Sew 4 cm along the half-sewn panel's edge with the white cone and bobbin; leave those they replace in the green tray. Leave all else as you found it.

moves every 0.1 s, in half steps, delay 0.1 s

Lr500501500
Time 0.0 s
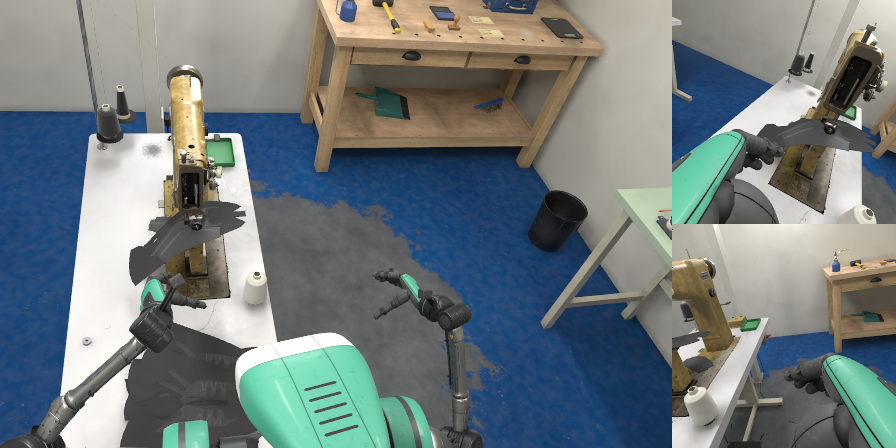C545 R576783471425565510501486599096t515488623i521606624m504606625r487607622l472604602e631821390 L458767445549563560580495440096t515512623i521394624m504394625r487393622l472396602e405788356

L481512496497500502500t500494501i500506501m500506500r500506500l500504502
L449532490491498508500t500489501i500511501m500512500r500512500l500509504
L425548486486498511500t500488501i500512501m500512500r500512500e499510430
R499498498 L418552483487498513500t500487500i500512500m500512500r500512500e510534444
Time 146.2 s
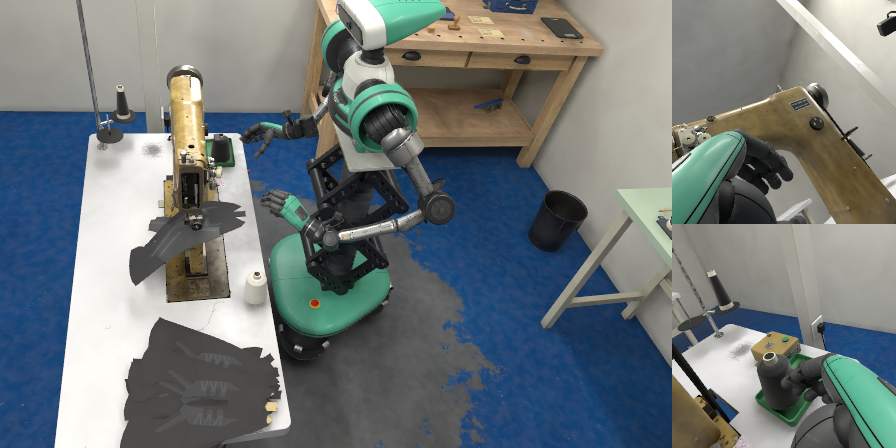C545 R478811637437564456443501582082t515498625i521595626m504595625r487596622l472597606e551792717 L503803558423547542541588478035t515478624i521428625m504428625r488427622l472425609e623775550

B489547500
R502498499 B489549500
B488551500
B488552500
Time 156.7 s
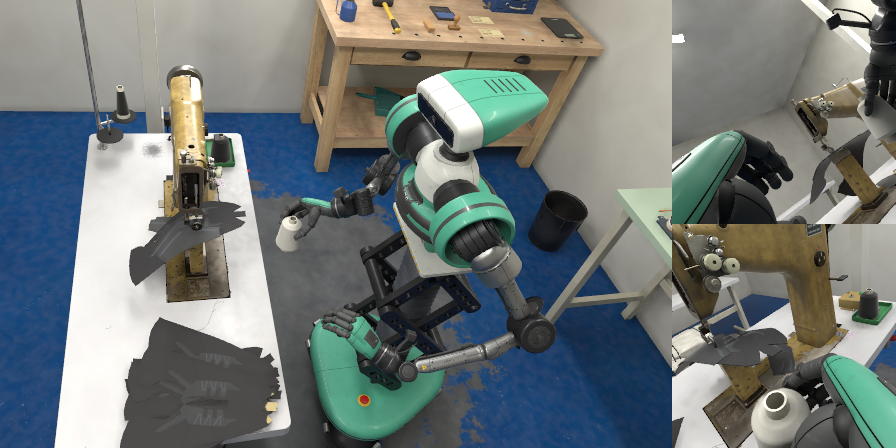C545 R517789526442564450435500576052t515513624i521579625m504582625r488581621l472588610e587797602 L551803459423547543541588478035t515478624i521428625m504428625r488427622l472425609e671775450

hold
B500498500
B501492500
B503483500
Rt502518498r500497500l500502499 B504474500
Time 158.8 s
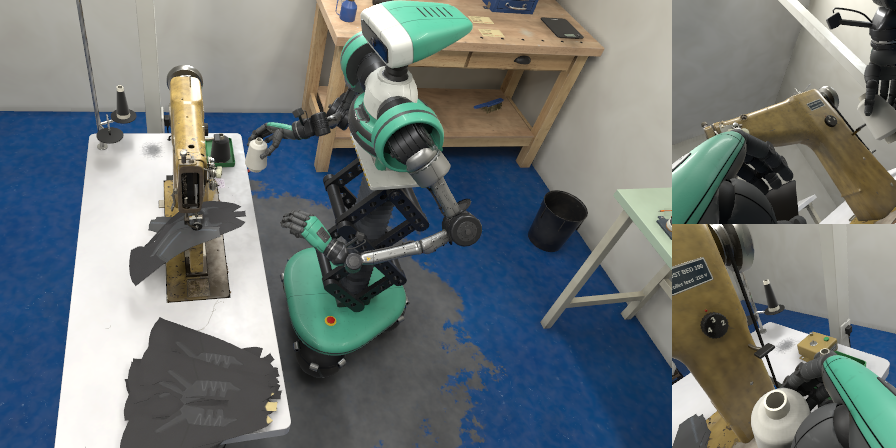C545 R484789611442564450434500576052t516513624i521579625m504582625r487581622l473587610e554797688 L518803544422547542541588478035t515478624i521428625m504428625r488427622l472425609e638775535

B504473500
B503483500
B502492500
B504491500
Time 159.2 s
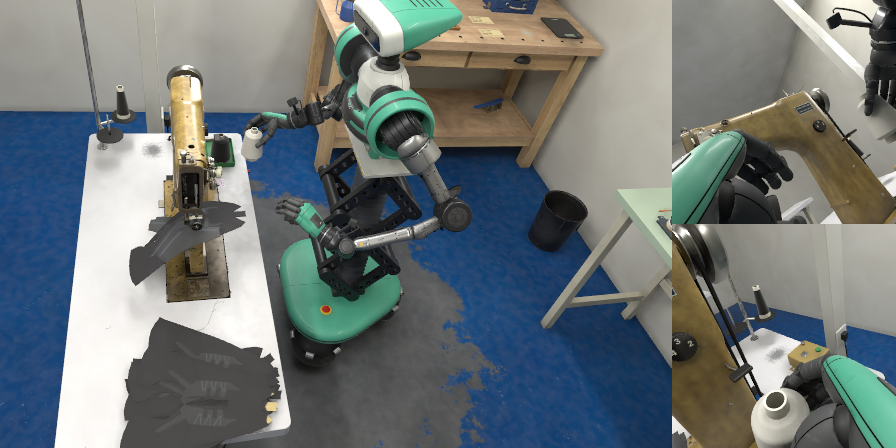C545 R480789623442564450434500576052t516513624i521579625m504582625r487581622l473587610e550797699 L513803555422547542541588477035t515478624i521428625m504428625r488427622l472425609e634775546

Rt499518497 B510481500
B518466500
B524456500
B527452500
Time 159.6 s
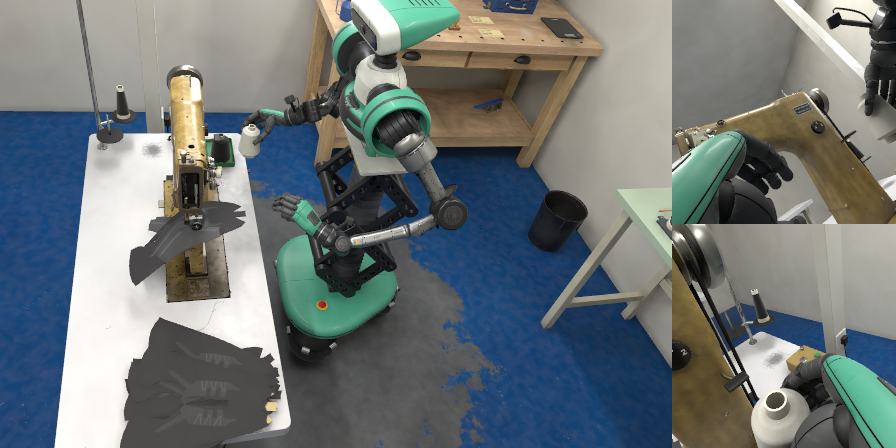C545 R476789627442564450435499576052t515513624i521579625m504582625r487581622l473587610e545797705 L509803559422546543541589478035t515478624i521428625m504428625r488427622l472425609e629775553

B525455500
B520463500
B512477500
hold
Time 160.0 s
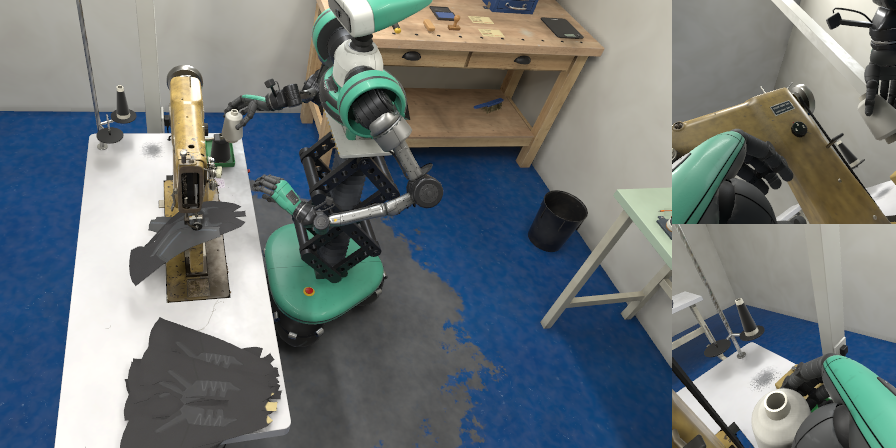C545 R460790645442564450434501576052t515513624i521579625m504582625r487581622l473587610e531797721 L494803577423547542542588477035t515478624i521428625m504428625r488427622l472425609e615775568

hold
hold
hold
hold
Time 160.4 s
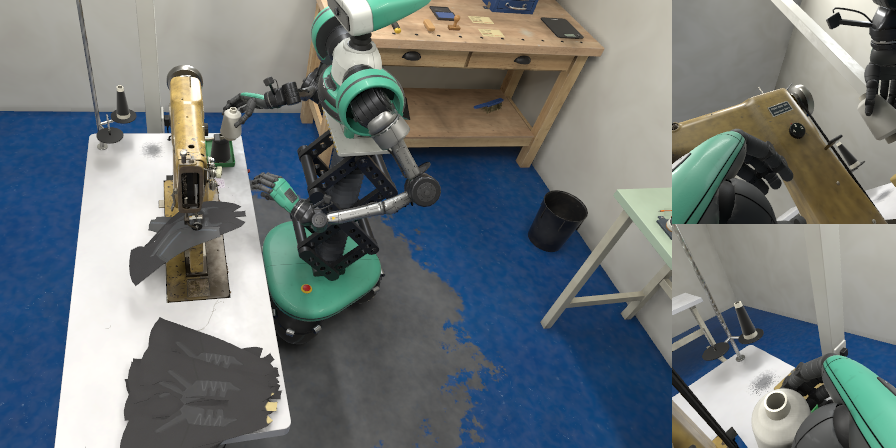C545 R460789645442564450434500575052t515513624i521578625m504582625r487581622l473587610e529797723 L493803578422547542541588478035t515478624i521428625m504428625r488427622l472425609e613775570

hold
hold
hold
hold
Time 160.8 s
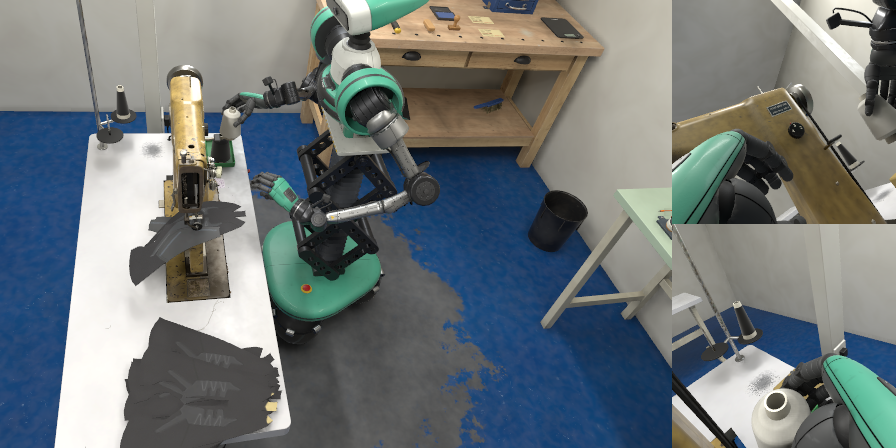C545 R459789646442564450434500576052t515513624i521579625m504582625r487581622l473587610e529797723 L493803578423547542541588478035t515478624i521428625m504428625r488427622l472425609e613775570

Rt501518498i499491499
R497498502
R464496511500498500500
R422494523500494500500
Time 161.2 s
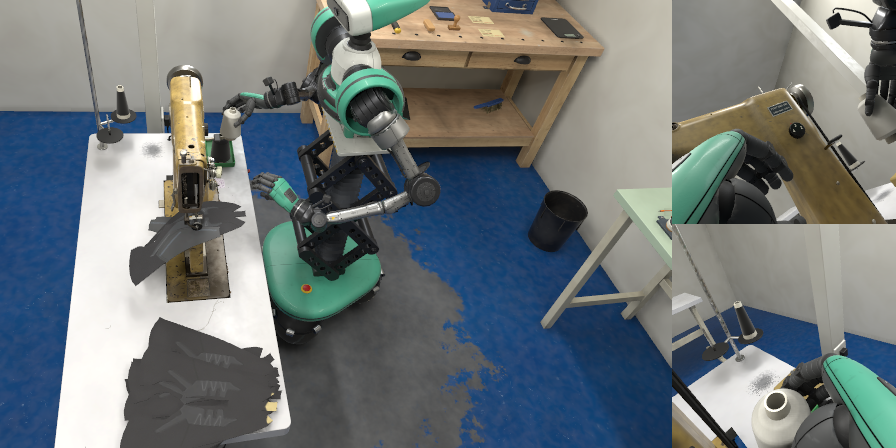C545 R459789646442564450434500576052t515513624i521579625m504582625r487581622l473588610e529797723 L493803578422547542541588478035t515478624i521428625m504428625r488427622l472425609e613775570

R395490528500492500500e454482524
R388488528500492500500e446480520
R389482518500494500500e442482501
R390476505500496500500e438486480
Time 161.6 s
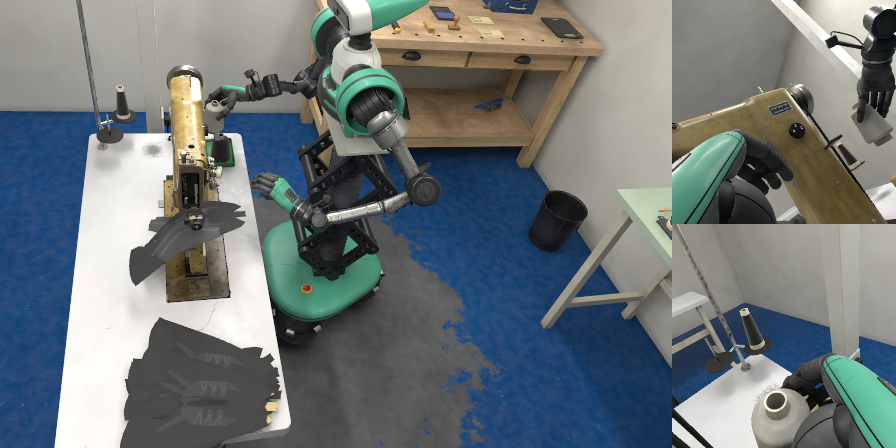C545 R441788651445564447431500572052t515513625i521579625m504582625r487581622l473588610e521794726 L493803578422547542541588478035t515478624i521428625m504428625r488427622l472425609e613775570

R390468491e432484463
R392466483e428480453
R393464480e429474450
R393464480e430468449
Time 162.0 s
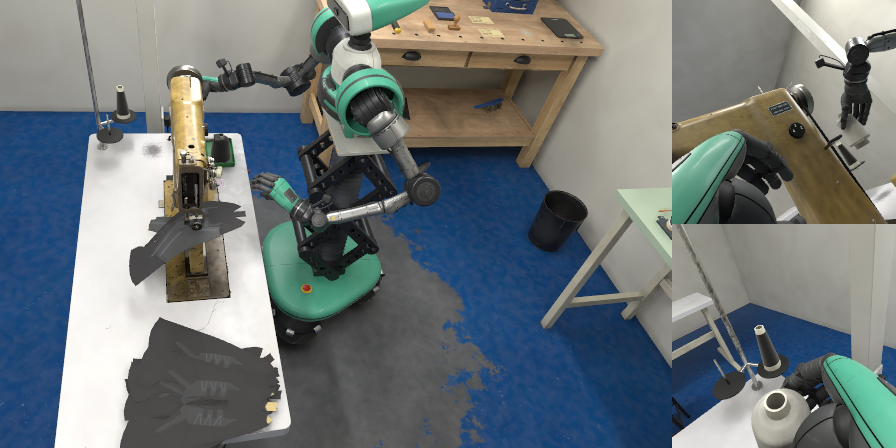C545 R419783650446564446429500571052t515513625i521579625m504582625r487581622l473588610e508790720 L493803578422547542541588478035t515478624i521428625m504428625r488427622l472425609e613775570

R391462481e430462449
R392464478e433456450
R392468475e437450448
R391472474e440444446
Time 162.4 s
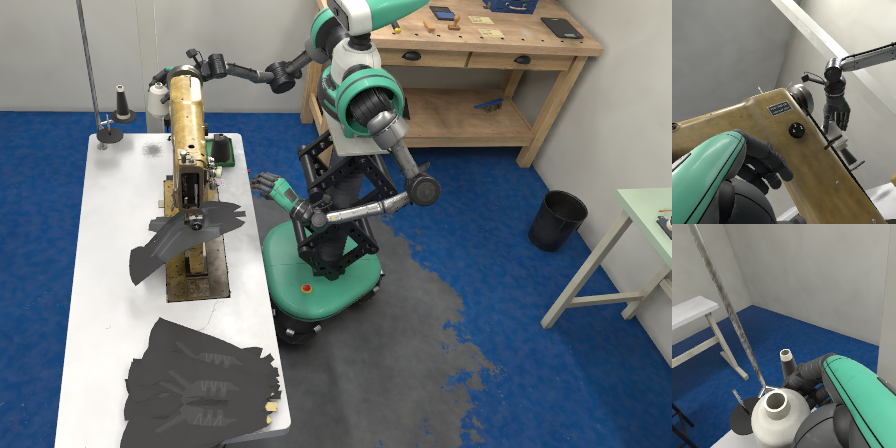C545 R397776646446564446429500571052t515513625i521579625m504582625r487581622l473588609e493783711 L493803578422547542541588478035t515478624i521428625m504428625r488427622l472425609e613775570

R394482467e436432455
R396492462e432416463
R397498463e441410452
R399500464e455410429
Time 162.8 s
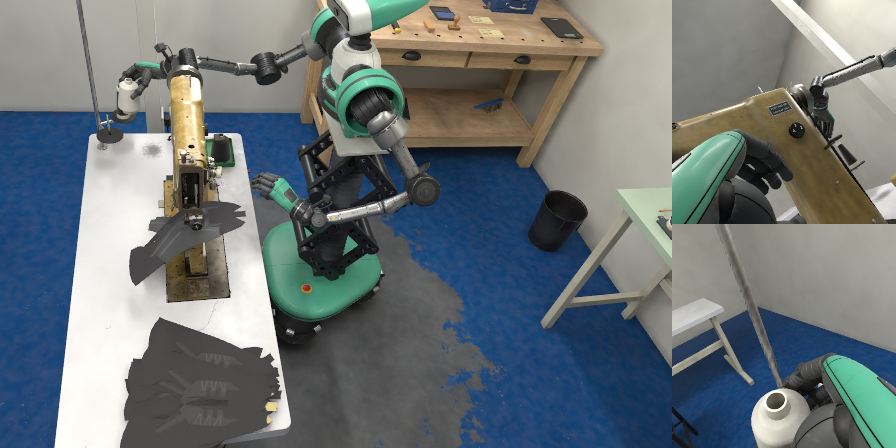C545 R375773640446564446429501571052t515513625i521579625m504582625r487581622l473588609e480769702 L493803578422547542541588478035t515478624i521428625m504428625r488427622l472425609e613775570

R430500471
R469500484
hold
hold
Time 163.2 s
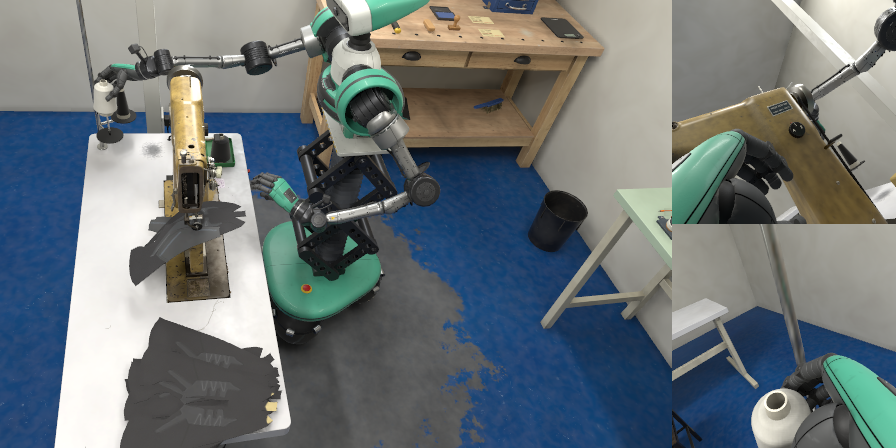C545 R360773635446564446429501571052t515513625i521579625m504582625r487581622l473589609e474756691 L493803578422547542541588478035t515478624i521428625m504428625r488427622l472425609e613775570

hold
hold
hold
R498502497501500497500
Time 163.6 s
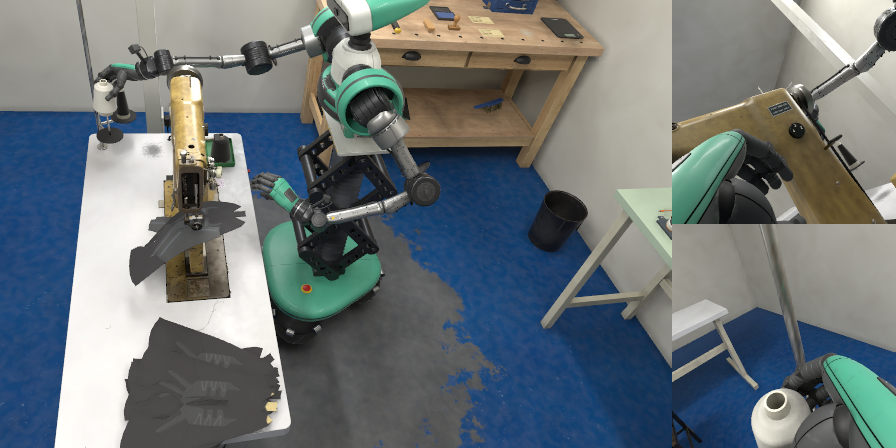C545 R360773635446564446430500571052t515513625i521579625m504582625r487581622l473589609e474756691 L493803578422547542541588478035t515478624i521428625m504428625r488427622l472425609e613775570

R499504494502500496500
R499506494504500495500
R500508496504500495500
R501510497
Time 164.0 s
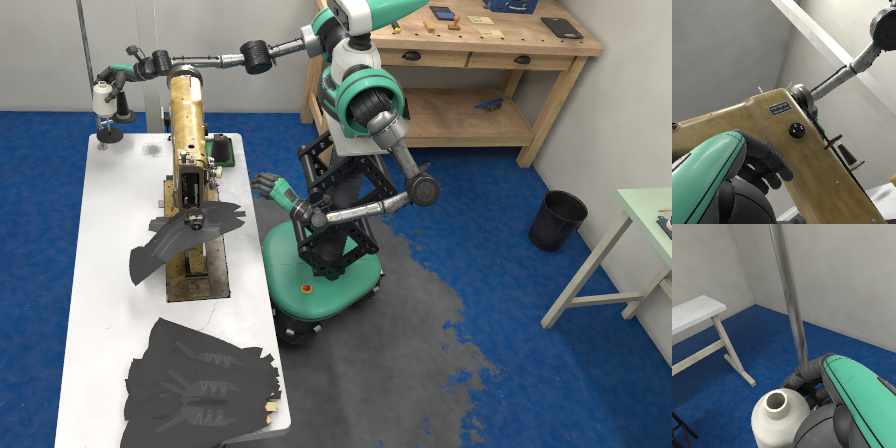C545 R359775634448567447430501571052t515513625i521579625m504582625r487581622l473589609e474754689 L493803578422547542541588478035t515478624i521428625m504428625r488427622l472425609e613775570

R501508497
R500510500
R500510500
R500510500
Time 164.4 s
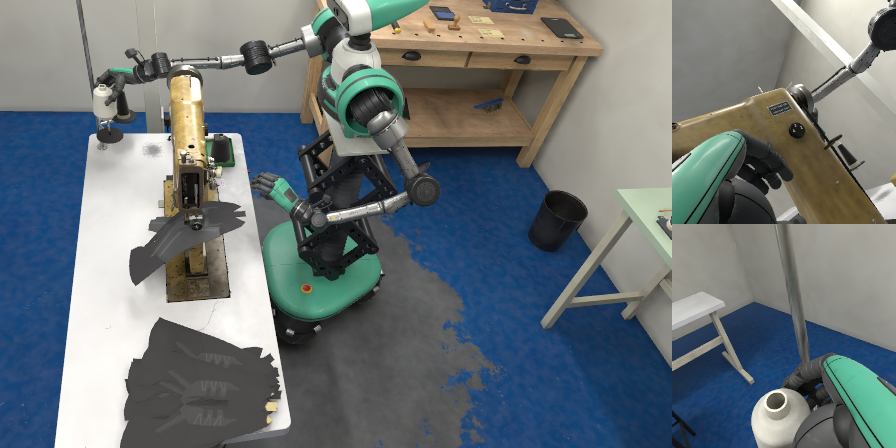C545 R359777633448567447430501571052t515513625i521579625m504582625r487581622l473589609e474754687 L493803578422547542541588478035t515478624i521428625m504428625r488427622l472425609e613775570

R500510500
R502510499
R502512499
R502510499
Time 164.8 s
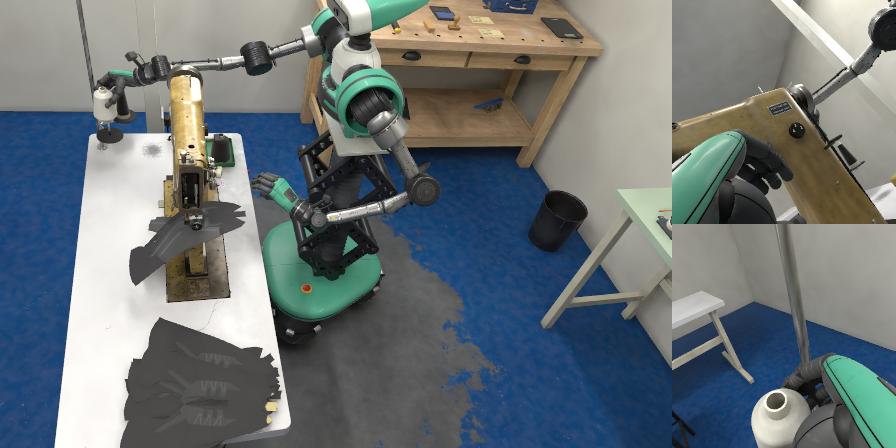C545 R359779633448567447430501571052t515513625i521579625m504582625r487581622l473589609e474754687 L493803578422547542541588478035t515478624i521428625m504428625r488427622l472425609e613775570

R500510500
R501510497
R501510497
R501510497
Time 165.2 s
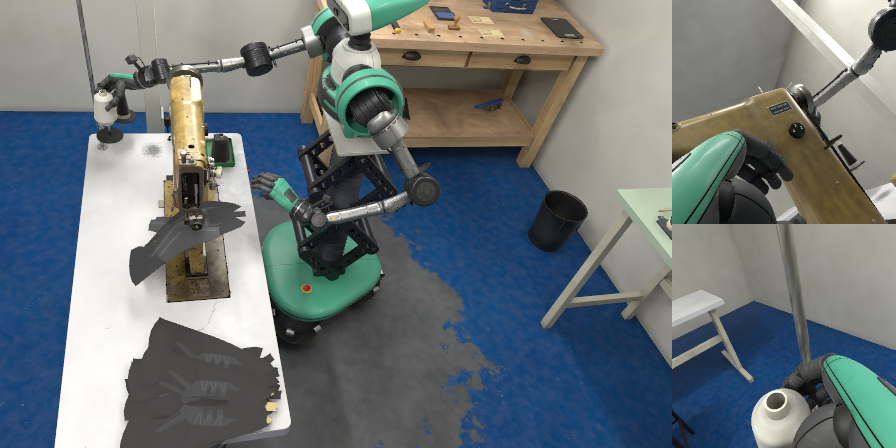C545 R359782633448567447429501571052t515513625i521579625m504582625r487581622l473589609e474755686 L493803578422547542541588478035t515478624i521428625m504428625r488427622l472425609e613775570

R502510499
R501510497
R499510498
R499510498
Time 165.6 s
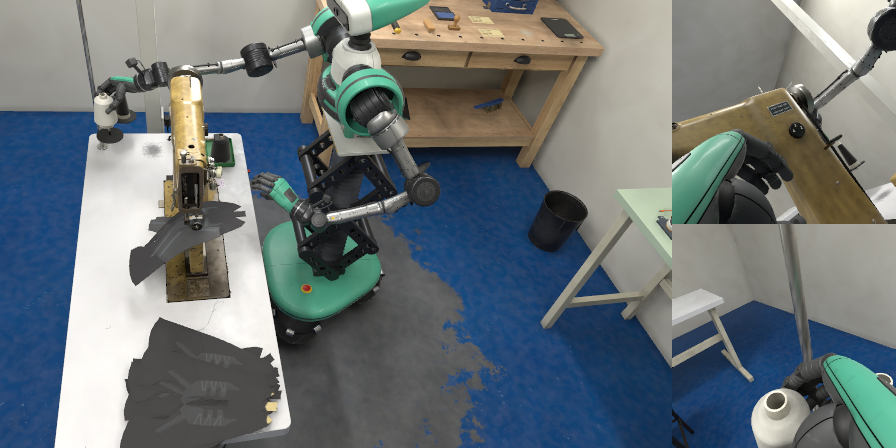C545 R359784632448567447430501571052t515513625i521579625m504582625r487581622l473589609e475755686 L493803578422547542541588478035t515478624i521428625m504428625r488427622l472425609e613775570

R502510499
R502510499
R502510499
R500510500
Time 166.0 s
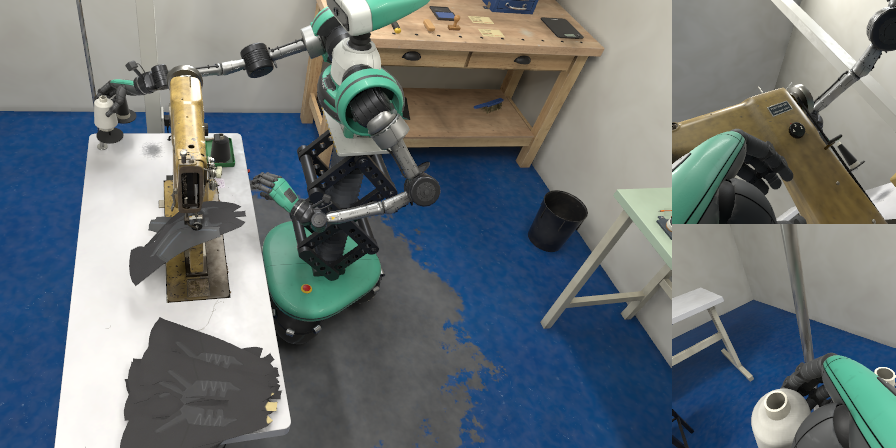C545 R359787632448567447430501571052t515513625i521579625m504582625r487581622l473589609e475755685 L493803578422547542541588478035t515478624i521428625m504428625r488427622l472425609e613775570

R500510500
R500510500
R500510500t502518497i500491499m499494499r501497499
R502510499
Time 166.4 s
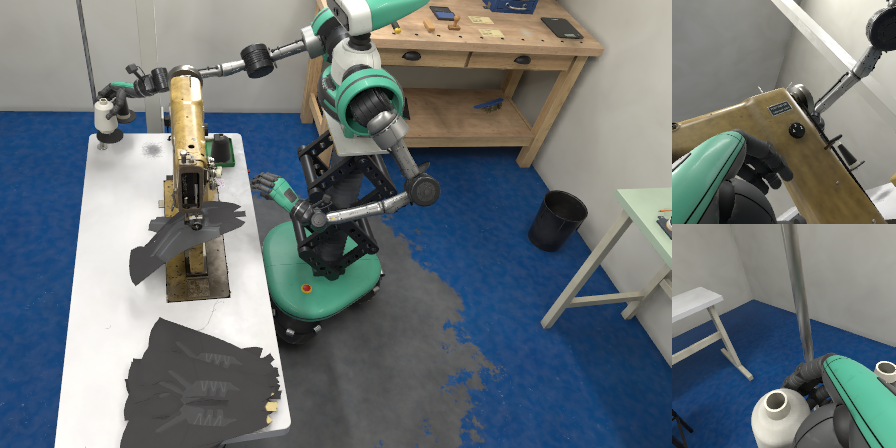C545 R359789632448567447430501571052t515513625i521579625m504582625r487581622l473589609e475755684 L493803578422547542541588478035t515478624i521428625m504428625r488427622l472425609e613775570

R501510502
R501510502
R501510502
R500510500
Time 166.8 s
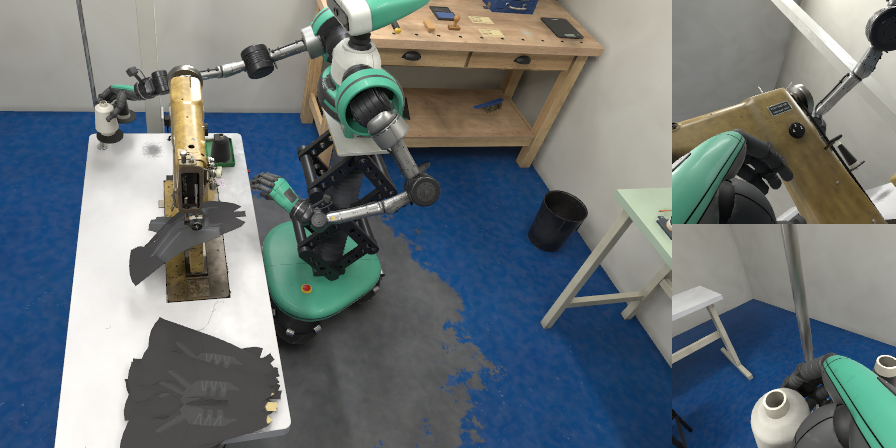C545 R359792632448567447430501571052t517513624i521579625m503581625r488581621l473589609e475755683 L493803578422547542541588478035t515478624i521428625m504428625r488427622l472425609e613775570

R500510500
R500510500t499518498
R502510499
R503510501
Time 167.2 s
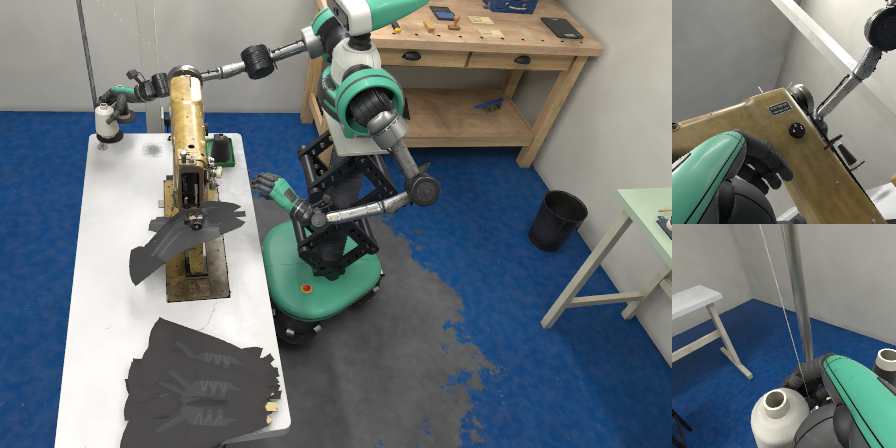C545 R359794632448567447430501571052t516513624i521579625m503581625r488581621l473589609e475754682 L493803578422547542541588478035t515478624i521428625m504428625r488427622l472425609e613775570

R500510500
R500510500
R500508500e497490499
R501504502
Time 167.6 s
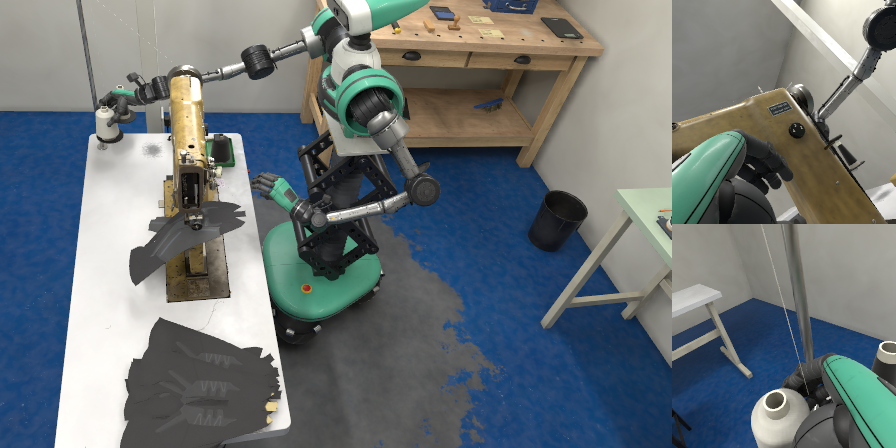C545 R359796632448567447430501571052t516513625i521579625m503581625r488581621l473589609e476754681 L493803578422547542541588478035t515478624i521428625m504428625r488427622l472425609e613775570

hold
R501504502499500498500
hold
R500498500
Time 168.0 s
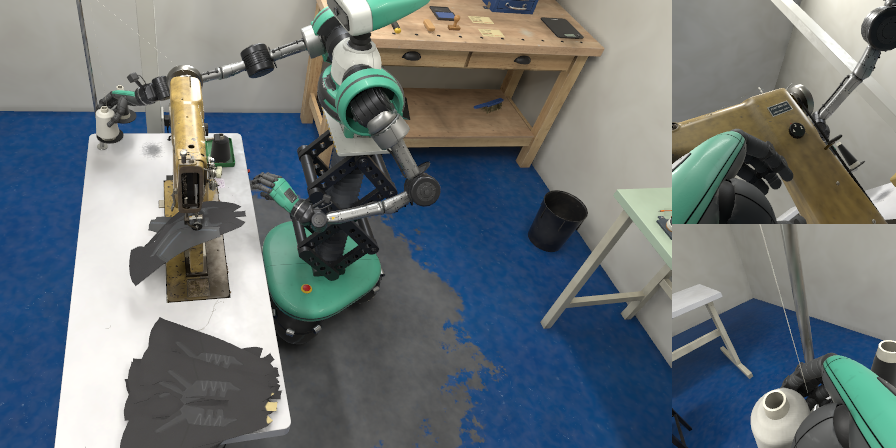C545 R359797632448567447430502571052t516513625i521579625m503581625r488581621l473589609e475753682 L493803578422547542541588478035t515478624i521428625m504428625r488427622l472425609e613775570

hold
R500500500500500500500
hold
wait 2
Rt499509499i500495500m501497500r500498500l500501500
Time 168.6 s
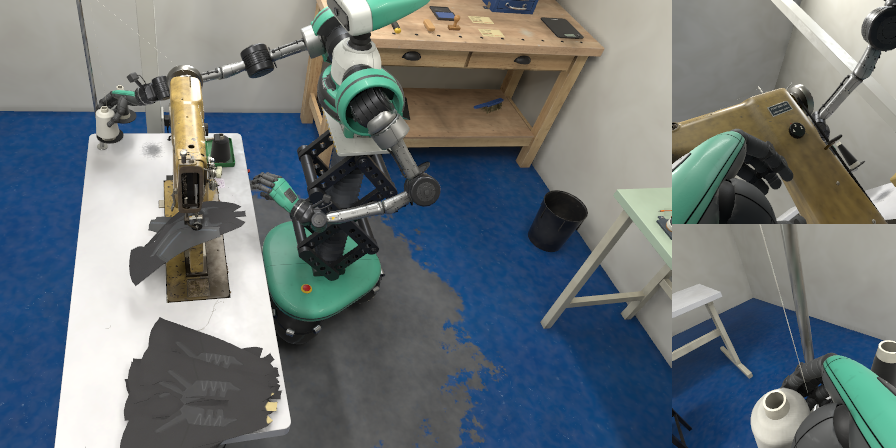C545 R359796632448567447430502571052t516513625i521579625m503581625r488581621l473589609e475753682 L493803578422547542541588478035t515478624i521428625m504428625r488427622l472425609e613775570

Rt500499500i500499500m500499500r500499500l500501500
Ri500501500m500501500r500501500
Rt500499500i500502500m499502500r500502500l500501500
Rt500499500i500503500m500503500r500503500l500502499
Rt500498500i500503500m500503500r500504500l500503499
